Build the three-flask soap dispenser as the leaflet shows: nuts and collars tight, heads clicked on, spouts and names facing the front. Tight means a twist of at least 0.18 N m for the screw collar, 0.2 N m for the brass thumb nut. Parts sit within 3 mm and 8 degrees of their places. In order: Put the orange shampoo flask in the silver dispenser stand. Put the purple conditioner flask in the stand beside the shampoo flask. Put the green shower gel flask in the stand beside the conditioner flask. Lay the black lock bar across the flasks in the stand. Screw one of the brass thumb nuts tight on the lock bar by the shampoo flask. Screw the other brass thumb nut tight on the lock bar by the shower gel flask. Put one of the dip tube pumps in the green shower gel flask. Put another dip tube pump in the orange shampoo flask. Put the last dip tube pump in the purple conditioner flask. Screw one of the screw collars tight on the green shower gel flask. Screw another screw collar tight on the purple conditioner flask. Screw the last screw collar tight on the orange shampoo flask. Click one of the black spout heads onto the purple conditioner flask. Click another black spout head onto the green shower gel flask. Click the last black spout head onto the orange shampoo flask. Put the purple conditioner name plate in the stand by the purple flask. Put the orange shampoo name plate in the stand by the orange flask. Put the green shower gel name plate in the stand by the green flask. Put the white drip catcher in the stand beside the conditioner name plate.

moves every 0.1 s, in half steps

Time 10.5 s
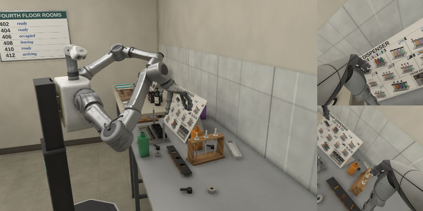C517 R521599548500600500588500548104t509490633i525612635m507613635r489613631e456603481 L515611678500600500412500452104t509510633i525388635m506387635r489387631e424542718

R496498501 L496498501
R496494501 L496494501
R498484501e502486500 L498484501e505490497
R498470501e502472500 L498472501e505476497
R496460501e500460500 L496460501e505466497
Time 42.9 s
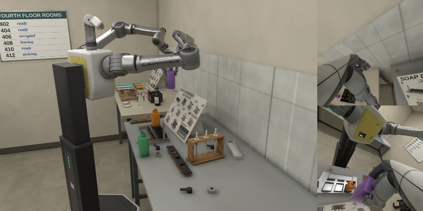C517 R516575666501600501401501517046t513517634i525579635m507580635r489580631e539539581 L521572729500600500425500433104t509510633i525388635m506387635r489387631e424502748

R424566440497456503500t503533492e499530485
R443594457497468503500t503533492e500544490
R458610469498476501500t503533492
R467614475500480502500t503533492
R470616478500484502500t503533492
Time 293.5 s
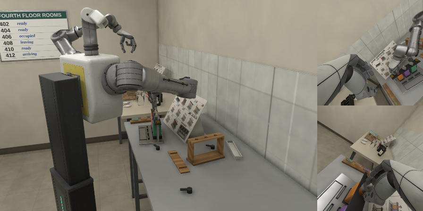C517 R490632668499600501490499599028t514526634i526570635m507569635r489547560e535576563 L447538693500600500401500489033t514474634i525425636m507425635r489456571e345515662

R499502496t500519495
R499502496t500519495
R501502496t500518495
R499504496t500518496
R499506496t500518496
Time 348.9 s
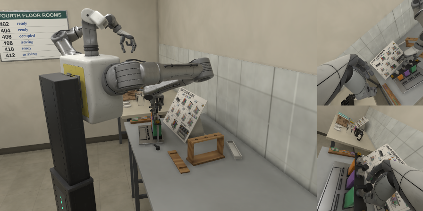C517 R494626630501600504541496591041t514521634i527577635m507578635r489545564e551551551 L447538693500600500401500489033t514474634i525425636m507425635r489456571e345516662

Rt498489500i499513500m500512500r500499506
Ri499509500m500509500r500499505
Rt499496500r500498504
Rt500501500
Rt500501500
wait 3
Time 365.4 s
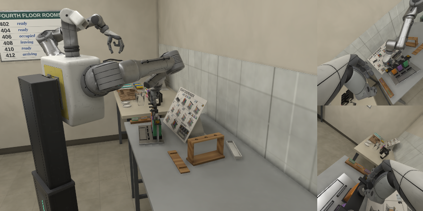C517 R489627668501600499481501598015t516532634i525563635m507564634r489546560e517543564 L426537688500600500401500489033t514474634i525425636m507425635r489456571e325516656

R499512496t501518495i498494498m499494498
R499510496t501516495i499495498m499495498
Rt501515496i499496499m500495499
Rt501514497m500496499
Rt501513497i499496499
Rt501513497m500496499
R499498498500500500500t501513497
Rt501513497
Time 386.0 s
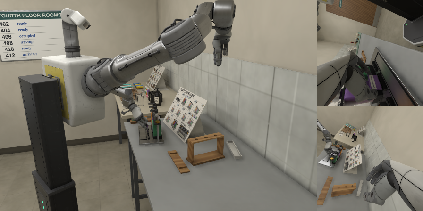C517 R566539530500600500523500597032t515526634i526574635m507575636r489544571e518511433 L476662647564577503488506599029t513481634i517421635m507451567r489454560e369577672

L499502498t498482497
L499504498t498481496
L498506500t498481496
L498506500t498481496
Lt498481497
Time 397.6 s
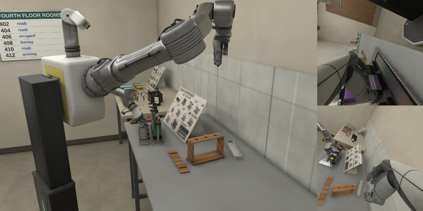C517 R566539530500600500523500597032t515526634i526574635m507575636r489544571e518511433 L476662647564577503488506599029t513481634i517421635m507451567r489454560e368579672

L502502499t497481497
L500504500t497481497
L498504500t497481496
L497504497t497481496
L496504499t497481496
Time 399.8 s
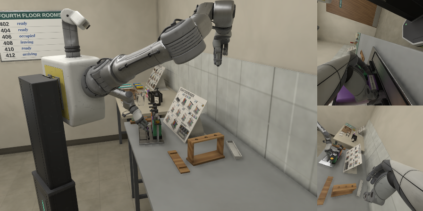C517 R566539530500600500523500597032t515526634i526574635m507575636r489544571e518511433 L477666647564577502488507599029t513481634i517421635m507451567r489454560e369582670

Lt500499500i500501500
Lt500501500i500499500
hold
Lt500501500i500499500
hold
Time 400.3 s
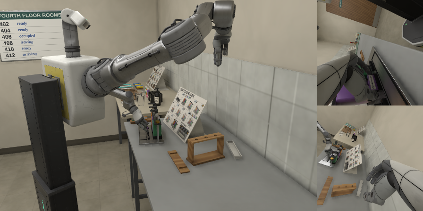C517 R566539530500600500523500597032t515526634i526574635m507575636r489544571e518511433 L477666647563577502488507599032t513483634i517419635m507451567r489454560e369582670

Lt499504500i500497500
hold
Lt500502500i500497500m500501502r500501502
Lt500499500i500498500m500501506r500502505
Li499498500r500501506
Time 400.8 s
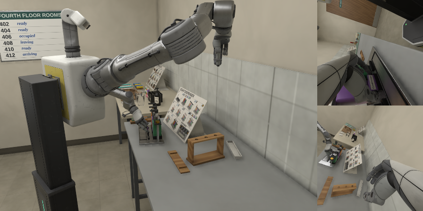C517 R566539530500600500523500597032t515526634i526574635m507575636r489544571e518511433 L477666647563577502488507599036t513486634i517415635m507452570r489455562e369582670

Lm500500507r500501506
L498488500m500500506r500501506
L498466500m500500506
L498440500r500501503e499456514
L498418500
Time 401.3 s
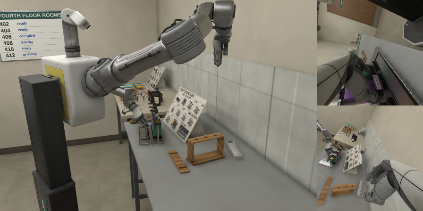C517 R566539530500600500523500597032t515526634i526574635m507575636r489544571e518511433 L477660647564577502488507599035t513485634i516414635m507453579r489457570e368577672

L498400500r500500501
L499386498e490432514
L500378500e491426512
L500376500e485426509
L500378500e486434505
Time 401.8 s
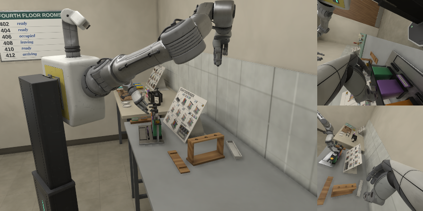C517 R566539530500600500523500597032t515526634i526574635m507575636r489544571e518511433 L477633647564577503488506599036t513485634i516414635m507453580r489457571e364557676

L500378500e489440501
Re503498505 L498386508501496506500e490438500
L493404527502486515500e492436498
L489440551506472524500e501434496
L486488573511458532500
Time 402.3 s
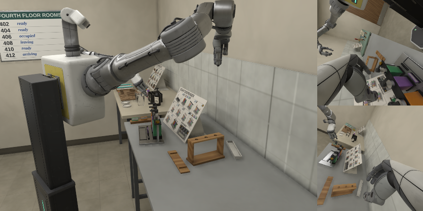C517 R565539530500600500523500597032t515526634i526574635m507575636r489544571e518510433 L475604653554583511477502597036t513485634i516414635m507453580r489457571e361539675

L485520587512448534500
L486522591515442531500
L486516591517438525500
L489504588516436518500
L490496584516434510500
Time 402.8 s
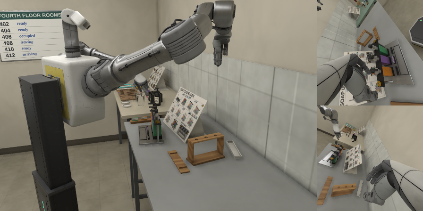C517 R566539530500600500523500597032t515526634i526574635m507575636r489544571e518511433 L471608678517590540433481572036t513485634i516414635m507452580r489457571e363532675

L491490578516434502500
L492484574518434494500
L495478571517434488500
L498472567517436482500
L499468562518438476500
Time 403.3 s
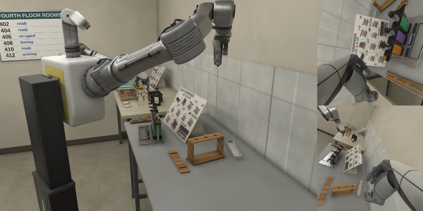C517 R566539530500600500523500597032t515526634i526574635m507575636r489544571e518511433 L468603699492584554404480517036t513485634i516414635m507452580r489457571e363535675

L499470555520442470500
L500478551519444466500
L498510543516454469500
Re505498505 L499566522511474482500e516560504
L498610508506492493500e520570503
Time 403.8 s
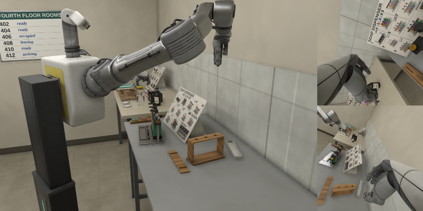C517 R565539530500600500523500597032t515526634i526574635m507575636r489544571e518511433 L468601710487580559403504474036t513485634i516414635m507452580r489457571e363546676

L498626501e515576499
L496626499e516582496
L495622497e518582492
L495620497e517576490
L495618497
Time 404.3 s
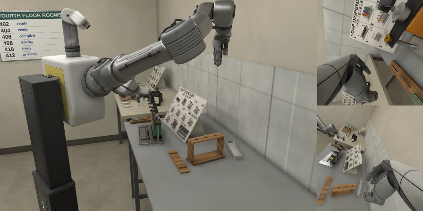C517 R565539530500600500523500597032t515526634i526574635m507575636r489544571e518511433 L468637711487579560404505473036t513485634i516414635m507452580r489457571e367566675

L497608497
L497586497
L496562499
L496540499
L497522497
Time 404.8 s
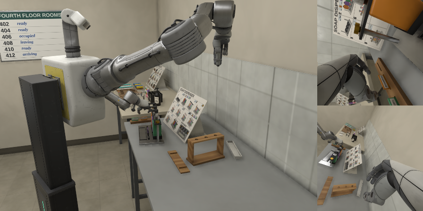C517 R566539530500600500523500597032t515526634i526574635m507575636r489544571e518511433 L468658711487579560404505473036t513485634i516414635m507452580r489457571e370580671

L499508498
hold
L498498500
hold
L498508500e509504498
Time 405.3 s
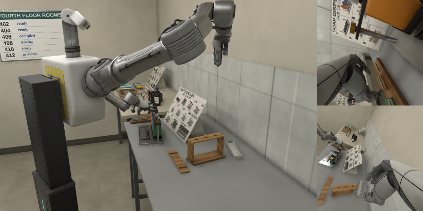C517 R566539530500600500523500597032t515526634i526574635m507575636r489544571e518511433 L468659711487579560404505473036t513485634i516414635m507452580r489457571e370582671

L498528500500500498500e512514495
L499540498e511530488
L499538498e509530488
L498522500
L498508500
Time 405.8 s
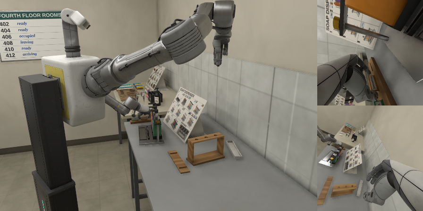C517 R566539530500600500523500597032t515526634i526574635m507575636r489544571e518511433 L468667711488579561404506473036t513485634i516414635m507452580r489457571e372586669

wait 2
Li500501500
Lt500496500i500505500
hold
Li500505500
Lt500497500i500505500
Lt500499500i501503500
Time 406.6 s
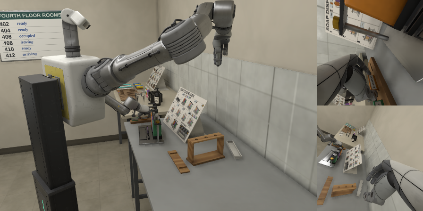C517 R566539530500600500523500597032t515526634i526574635m507575636r489544571e518511433 L468667711488579561404506473031t513482634i516418636m507453580r489457571e372587669

Lt500492499i501509499m500500498r500500498
Lt501485497i502515497m500500496r500500497
Lt501483497i501516497r500500497
Lt501481497i501518496m500500497r500500497
Lt501482497m500500497r500500497
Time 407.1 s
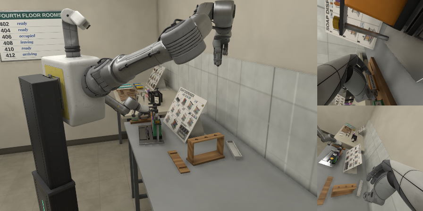C517 R566539530500600500523500597032t515526634i526574635m507575636r489544571e518511433 L468667711488579561404506473028t513481634i516420635m507452576r489457568e372587669

Lt501482497i502518496m500500497r500500497
Lt501482497m500500497r500500497
Lt501482497m500500497r500499497
L498478500t501482497m500500497r500499497
L498454500t501482497m500500497r500499497
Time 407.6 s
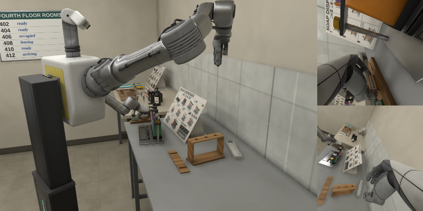C517 R566539530500600500523500597032t515526634i526574635m507575636r489544571e518511433 L468666711488579561404506473028t513481634i516421635m507452571r489456563e372586669

L498428500t501482497m500499497r500499498
L496412499t501482497e489442520
L498396500t501482497r500498499e486426521
L498384500t501482497
L496380501497502503500t501482497
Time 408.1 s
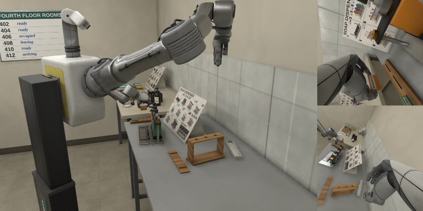C517 R565539530500600500523500597032t515526634i526574635m507575636r489544571e518511433 L468645711489579561404507473029t513481634i516421635m507451568r489454561e367570674

L489388501496504509500t501482497
L476442504493516527500t501482497
L463508507488528547500t501482497
L458550504483536551500t501482497e526450504
L460562496480542549500t501482497
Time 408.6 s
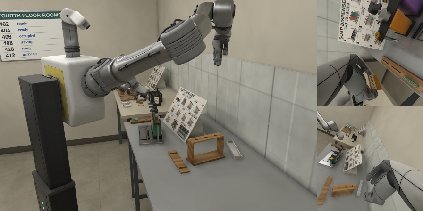C517 R565539530500600500523500597032t515526634i526574635m507575636r489544571e518511433 L461634712477578558403477493029t513481634i516421635m507451568r489453560e367552676

L465564485478548540500t501482497
L469562476475552533500t501482497
L475554467473556524500t501482497
L483550461471558516500t500482497
L491546454469560507500t500482497
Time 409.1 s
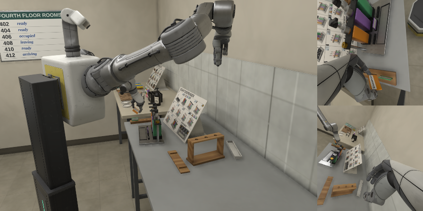C517 R565539530500600500523500597032t515526634i526574635m507575636r489544571e518511433 L454650705482584551422456545029t513481634i516421635m507451568r489453560e374546677

L498540450469560499500t500482497
L507534446470560486500t500482497
L515526440472558479500t500482497
L519514439475556469500t500482496
L525506440477552461500t500482496
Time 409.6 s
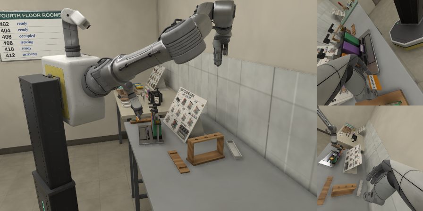C517 R566539530500600500523500597032t515526634i526574635m507575636r489544571e518511433 L459659690518594530456481587029t513481634i516421635m507451568r489453560e373555676

L530498444480546456500t500482497
L534490447483542453500t500482497
L534492447486534457500t500482497e493564488
L533498448490524465500t500482497e503556488
L531508450493514478500t500482497e513544491
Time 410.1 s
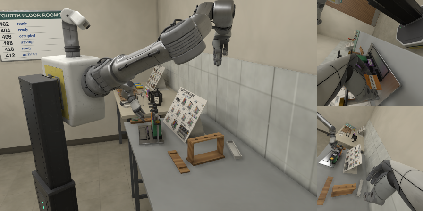C517 R565539530500600500523500597032t515526634i526574635m507575636r489544571e518511433 L470657675558581505486504599029t513481634i516421635m507451568r489453560e369571674

L527516451497508489500t500482497e518532492
L517514463t500482497
L510510476t500482497
L503504486t500482497
Lt500482497
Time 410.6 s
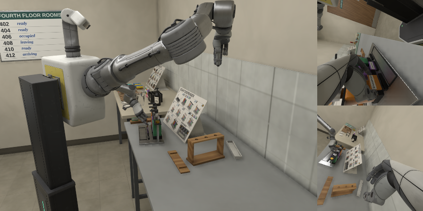C517 R566539530500600500523500597032t515526634i526574635m507575636r489544571e518511433 L475661666562579502489506599029t513481634i516421635m507451568r489453560e371576673

L498498500t500482497
Lt500482497
Lt500482497
L498502500t500482497
L497506497498500500500t500482497
L497506497t500482497
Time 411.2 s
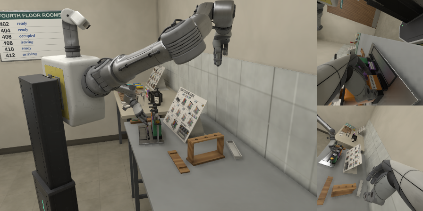C517 R566539530500600500523500597032t515526634i526574635m507575636r489544571e518511433 L475661666562578502489507599029t513481634i516421635m507451568r489453560e371577672

L498506500t500482497
L498504500t500482497
L496504499t500482497
L496504499t500482497
L498506500t500482497
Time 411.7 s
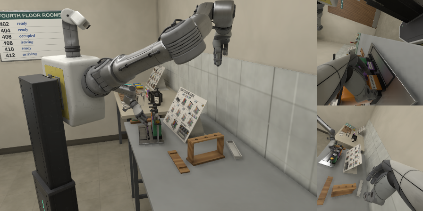C517 R566539530500600500523500597032t515526634i526574635m507575636r489544571e518511433 L475663666562578501489507599029t513481634i516421635m507451568r489453560e372578672

Lt500482497
Lt500482497
Lt500482497
Lt500482497
Lt500482497
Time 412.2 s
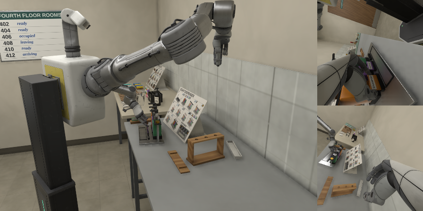C517 R566539530500600500523500597032t515526634i526574635m507575636r489544571e518511433 L475664666562578501489507599029t513481634i516421635m507451568r489453560e372579672

L497500497500500498500t500482497
L497504497t500482497
L496506499t500482497
L498506500t500482497
L498504500t500482497
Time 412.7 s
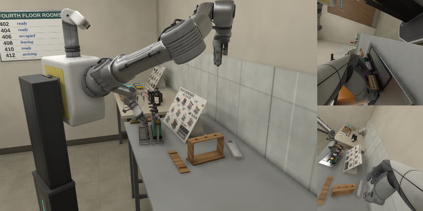C517 R566539530500600500523500597032t515526634i526574635m507575636r489544571e518511433 L474665666563578501489507599029t513481634i516421635m507451568r489453560e372580671

L499504498t500482497
L499502498t500482497
Lt499482497
Lt499482497
L498500500t499482497
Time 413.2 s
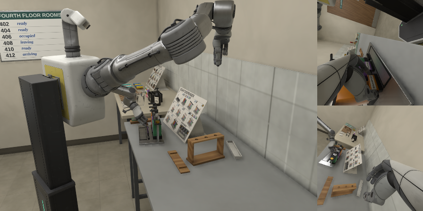C517 R566539530500600500523500597032t515526634i526574635m507575636r489544571e518511433 L474666666563578502489507599029t513481634i516421635m507451568r489453560e372580671

Lt500485498i502514498
Lt500494499i501505499
Lt500501500i500499500
hold
Lt500501500
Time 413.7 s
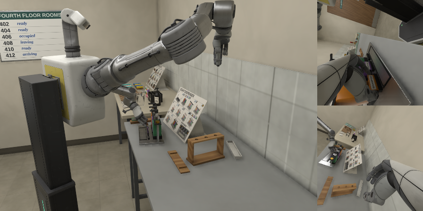C517 R566539530500600500523500597032t515526634i526574635m507575636r489544571e518511433 L474666666563578501489507599032t513483634i516419635m507451568r489453560e372580671

Lt500501500i500499500
Lt500502500i500498500
Lt499504500i500495500
Li500496500m500500501
Lt500501500i500497500m500501506r500502505
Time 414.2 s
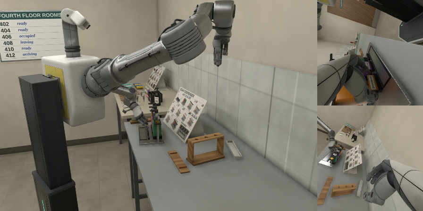C517 R566539530500600500523500597032t515526634i526574635m507575636r489544571e518511433 L475666666563578501489507599037t513486634i516415635m507451568r489453560e372581671

Lt500499500m500502508r500503507
Lm500502508r500503507
L498496500m500500506r500501506
L498478500e502480507
L498452500m500499503r500500503e495466511
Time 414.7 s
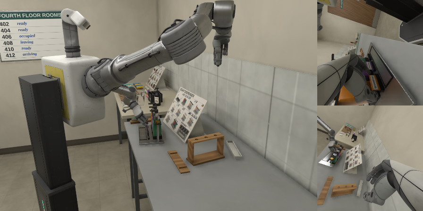C517 R566539530500600500523500597032t515526634i526574635m507575636r489544571e518511433 L475663666563578502489507599036t513486634i516414635m507453579r489456570e372579672

L498426500502500500500e486452513
L496412501501498502500m500500501e485444513
L477428517502486515500e484428515
L460456537504472532500
L448494551506462543500
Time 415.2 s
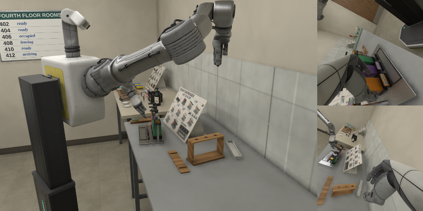C517 R565539530500600500523500597032t515526634i526574635m507575636r489544571e518511433 L468647671548587512475501597036t513486634i516414635m507453580r489457571e367561675

L445522556507456545500
L446530561511448540500e517444504
L450522562514442536500e524440504
L454510561516440529500e520444501
L461502556516438520500
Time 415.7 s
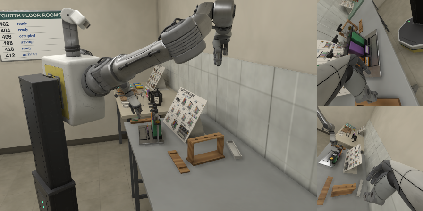C517 R566539530500600500523500597032t515526634i526574635m507575636r489544571e518510433 L454653689505594534434478572036t513486634i516414635m507453580r489457571e370545676

L469494552516436510500e488488499
L478486548518434502500e459524498
Re505504505 L483478545520434495500e445544497
L487470542520436486500
L495464536518438476500
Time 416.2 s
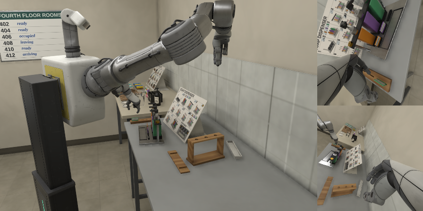C517 R565539530500600500523500597032t515526634i526574635m507575636r489544571e518511433 L448648701483588544405473518036t513486634i516414635m507453580r489457571e360549675

L499460529518442469500
L505456522515444463500
L510462517514448458500
L507510512512464468500
L502564507507480481500
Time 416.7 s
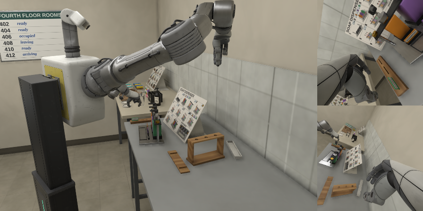C517 R565539530500600500523500597032t515526634i526574635m507575636r489544571e518511433 L450644706490588547403503475036t513486634i516414635m507453580r489457571e350562672

L499582504504492491500
L498572501e513560489
L499550498502500499500e512538493
L499532498
L496516499
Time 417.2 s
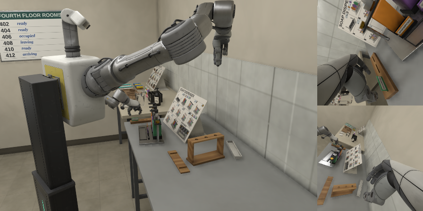C517 R565539530500600500523500597032t515526634i526574635m507575636r489544571e518511433 L451658706491587548404505472036t513486634i516414635m507453580r489457571e351576670

hold
hold
L499514498
L499528498
L499534498
